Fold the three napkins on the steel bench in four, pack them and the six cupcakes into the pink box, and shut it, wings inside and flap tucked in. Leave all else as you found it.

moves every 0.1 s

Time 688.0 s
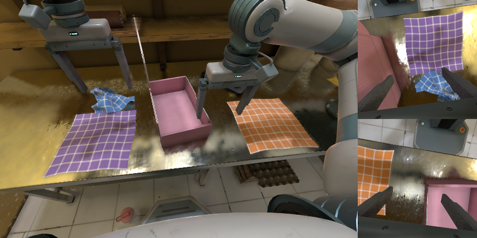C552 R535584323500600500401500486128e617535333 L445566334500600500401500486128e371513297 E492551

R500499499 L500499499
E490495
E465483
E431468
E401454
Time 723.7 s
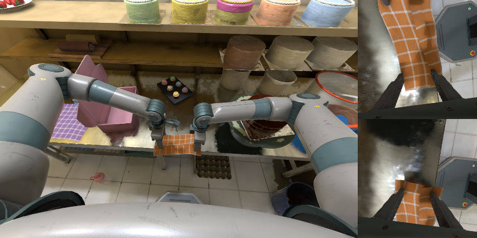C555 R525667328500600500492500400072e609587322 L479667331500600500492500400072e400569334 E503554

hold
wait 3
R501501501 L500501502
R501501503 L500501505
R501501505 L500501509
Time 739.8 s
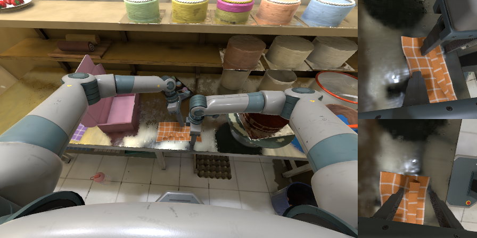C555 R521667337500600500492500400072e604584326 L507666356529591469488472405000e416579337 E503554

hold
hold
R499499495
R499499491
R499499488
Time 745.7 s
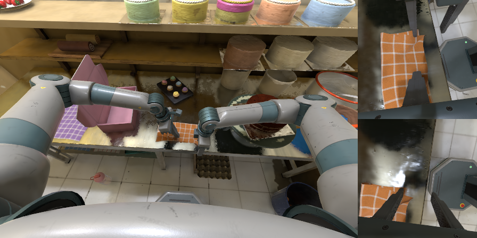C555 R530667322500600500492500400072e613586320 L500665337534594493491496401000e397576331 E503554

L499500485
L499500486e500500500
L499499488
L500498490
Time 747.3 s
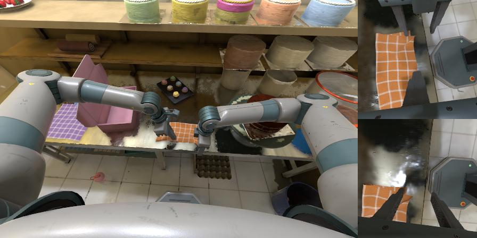C555 R530665322500600500488500401072e613586320 L495657331531595494492496400000e393571330 E503554

R500483499500508500500 L481473502501498506500
R500484499500509500500 L479471503501498507500
R499485501500511500500 L478469504501499507500
R497487504500513500500 L478467505501499507500e495468501
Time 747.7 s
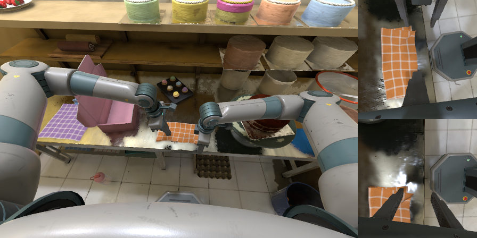C555 R529660322500600500477500403072e614583321 L488647332524597495495497400000e390564330 E503554

R494488508500516500500 L478466505501499507500
R491489512500518500500 L479465505501499507510
R488489515500520500500 L481465505501499506507
R487491517500522500500 L482463506500500505504
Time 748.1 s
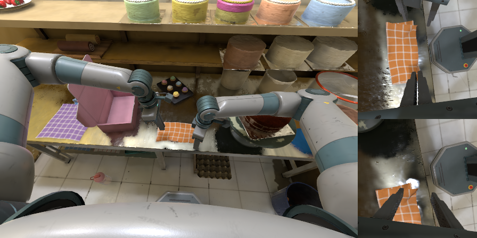C555 R526656326500600500457500410072e611582323 L481636334517599497496498400004e387553330 E503554

R486492519500523500500 L482460507500500504500
R485493519500524500500 L482456508501500504508
R485494518500523500500 L482453509501500505500
R485496516500522500500 L483451510501500505504e493464493
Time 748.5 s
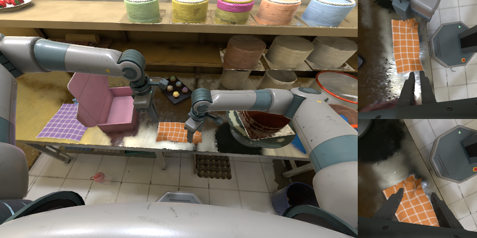C555 R521654333500600500434500425072e606583325 L475621337512599498496498400017e384543327 E503554

R485498514500522500500 L483449510501500505500
R485499512501522500497 L483448511501500504505
R484500511501523500500 L483447511501500504500
R484501511501523500500 L483448511500500504504
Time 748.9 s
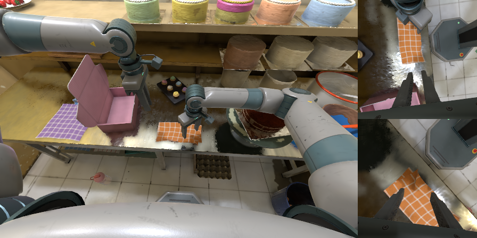C555 R516654337500600500416500445069e601585327 L469604341507600499496499400026e382532324 E503554

R482503512500524500500 L484449511500500504500
R482504511500524500500e481506505 L485451511501500504505
R482504511500524500500 L487454510501500503500
R483503510501523500497 L488458509501500503504e501477493
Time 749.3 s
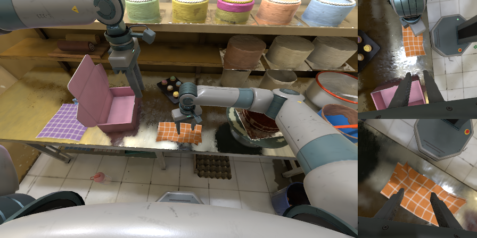C555 R510655341500600499404500471069e594587328 L464587345504600499496500400035e380523321 E503554

R483503509501522500500 L490463508
R484504509501521500500 L491467507501500503505
R486504508500518500500 L493473505
R488503507500516501500 L495479503
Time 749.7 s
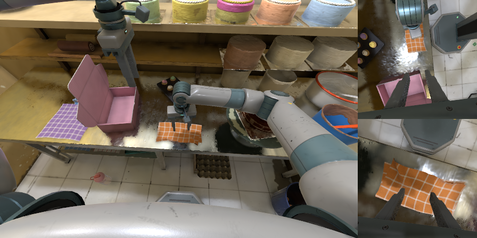C555 R504657344501600499400501494066e588590329 L460577348501600500496500400040e381517319 E503554

R490502505501513501500 L497487502500500501500
R493501503501510501497
R496501501501506500497
hold
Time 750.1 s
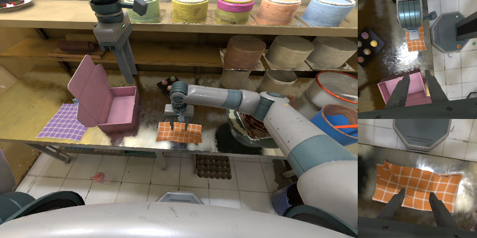C555 R502658346500600500400500505063e585592329 L460575348501600500496500400040e381515318 E503554

hold
R501499499
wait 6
L502499498
R502499499
hold
hold
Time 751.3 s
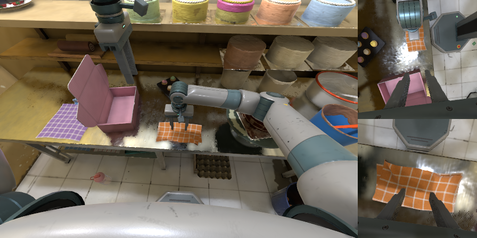C555 R502658346500600500400500506063e585592329 L460575348500600500496500400040e381515318 E503554

hold
hold
R500499499e500494503
Re500484507
Re501474510
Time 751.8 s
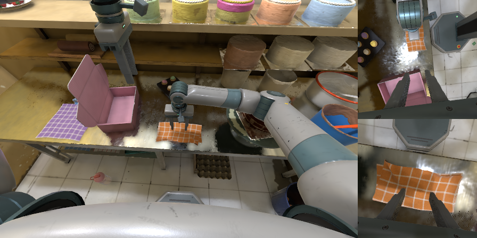C555 R502657346500600500400500506063e585590330 L460575348500600500496500400040e381515318 E503554

Re500469511 L501499499
Re500471510
hold
hold
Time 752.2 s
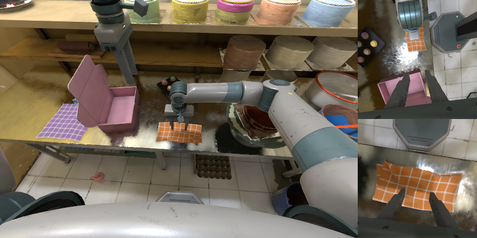C555 R502658346500600500400500506063e585581333 L460575348500600500496500400040e381515318 E503554

hold
R501500499
R501504499
R501509499500501500500
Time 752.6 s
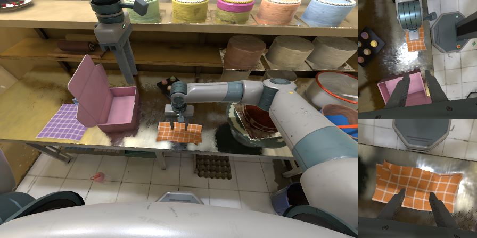C555 R502658346500600500400500506063e585581333 L460575348500600500496500400040e381515318 E503554

R501514499500502500500
R501517499500503500500
R501517499
R501515499500502500500
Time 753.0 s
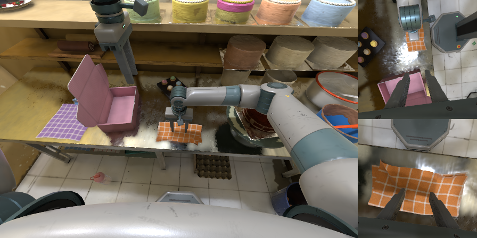C555 R502664346500600500400500508063e585584332 L460575348500600500496500400040e381515318 E503554

R500511499
R501508499
R501506499
R501504499
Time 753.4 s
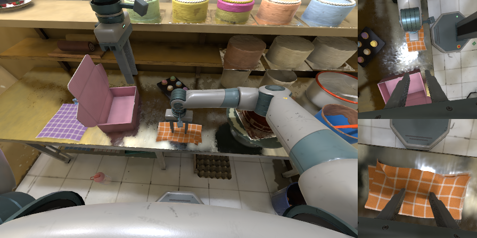C555 R502667346501600500400501509063e585586331 L460575348500600500496500400040e381515318 E503554

hold
R501501499
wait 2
R501501499500500500492
hold
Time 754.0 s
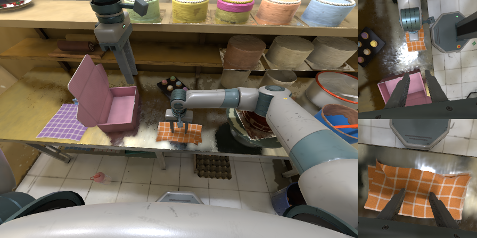C555 R502667346500600500400500509062e585587331 L460575348500600500496500400040e381515318 E503554

hold
hold
R501501499500500500494
hold
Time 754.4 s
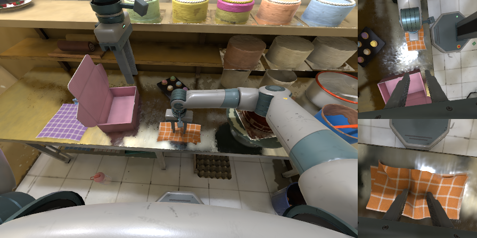C555 R502667346500600500400500509050e585587331 L460575348500600500496500400040e381515318 E503554

hold
hold
R501501499500500500493
hold
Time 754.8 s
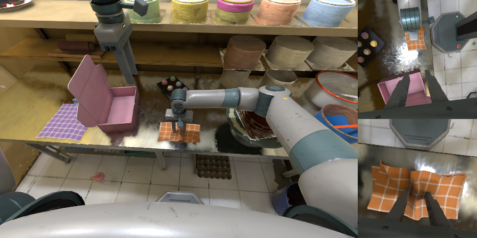C555 R502667346500600500400500509043e585587331 L460575348500600500496500400040e381515318 E503554

hold
hold
R501501499500500500494
hold
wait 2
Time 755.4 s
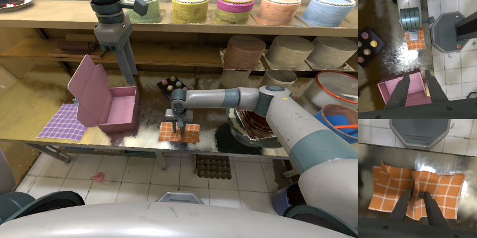C555 R502667346500600500400500509037e585587331 L460575348500600500496500400040e381515318 E503554

R501501498500500500493
hold
hold
hold
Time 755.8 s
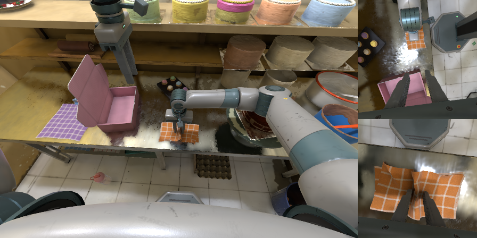C555 R502667346500600500400500509030e585587331 L460575348500600500496500400040e381515318 E503554

R501501499500500500493
hold
hold
hold
R501501499500500500494
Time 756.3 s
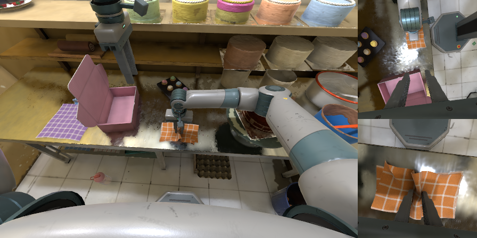C555 R502667346500600500400500509018e585587331 L460575348500600500496500400040e381515318 E503554

hold
hold
hold
R501501498500500500493
hold
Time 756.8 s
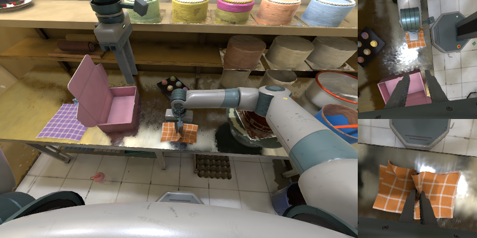C555 R502667346500600500400500509012e585587331 L460575348500600500496500400040e381515318 E503554

hold
hold
R501501499500500500495
hold
R501501499
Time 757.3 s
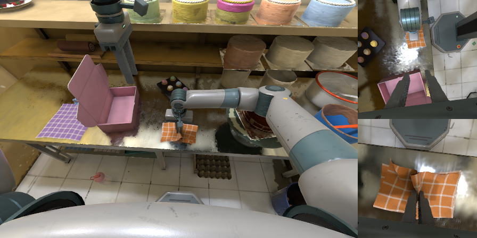C555 R502667346500600500400500509006e585587331 L460575348500600500496500400040e381515318 E503554

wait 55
R501496499
R502491499
R502485500
R503480501500500500495
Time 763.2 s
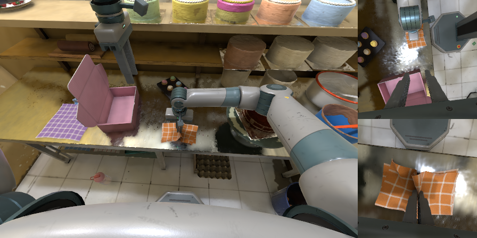C555 R502664346500600500400500509004e585585331 L460575348500600500496500400040e381515318 E503554

R503476501
R503473501e503483505
R503471501e503481505
R503470501
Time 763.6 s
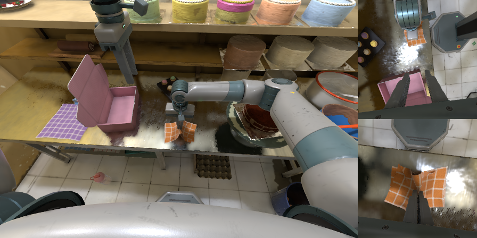C555 R503656347500600500400500509003e586580333 L460575348500600500496500400040e381515318 E503554

R503469501
R503470501
R503471501
R503473501
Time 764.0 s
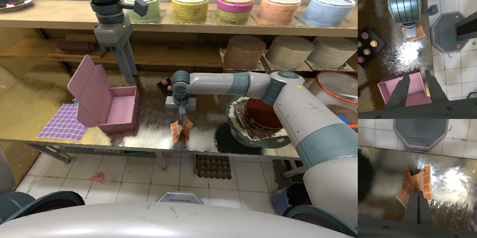C555 R504646347500600500400500509003e587575334 L460575348500600500496500400040e381515318 E503554

R503475501
R503477501
R503482500
R502487500
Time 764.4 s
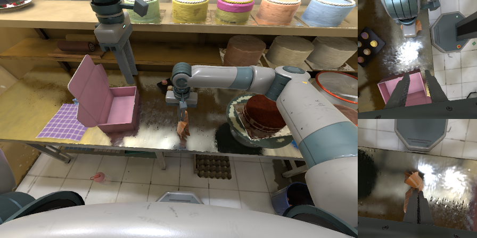C555 R505639348500600500400500509003e588570335 L460575348500600500496500400040e381515318 E503554

R501492500
hold
hold
hold
